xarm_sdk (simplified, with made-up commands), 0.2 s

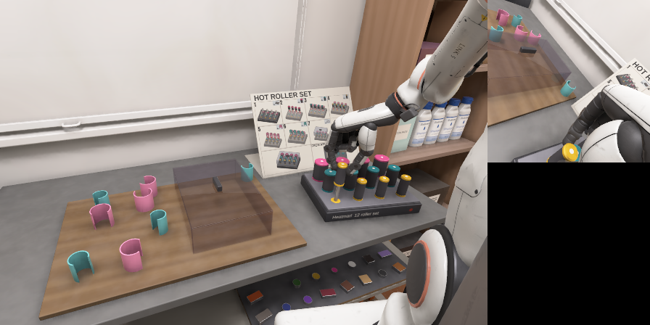R 533 -83 159, 1 5 -100, 71 71 4, 7, tips 18 49 176, 22 91 177, 9 64 89, -14 62 79, -31 59 72. Base. Camera -115 283 540, 87 -12 -47, -13 -99 2
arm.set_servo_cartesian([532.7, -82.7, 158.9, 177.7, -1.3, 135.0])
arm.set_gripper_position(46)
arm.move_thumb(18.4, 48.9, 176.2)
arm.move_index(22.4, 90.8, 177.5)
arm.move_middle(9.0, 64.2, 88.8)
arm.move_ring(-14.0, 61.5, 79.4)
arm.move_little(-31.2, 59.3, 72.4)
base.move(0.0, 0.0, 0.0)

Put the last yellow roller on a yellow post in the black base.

arm.set_servo_cartesian([532.5, -82.2, 153.3, 177.7, -1.4, 135.0])
arm.set_gripper_position(0)
arm.move_thumb(20.9, 61.4, 172.3)
arm.move_index(23.9, 78.3, 173.5)
arm.move_middle(9.1, 64.3, 88.7)
arm.move_ring(-14.2, 61.9, 79.1)
arm.move_little(-30.3, 58.7, 72.9)
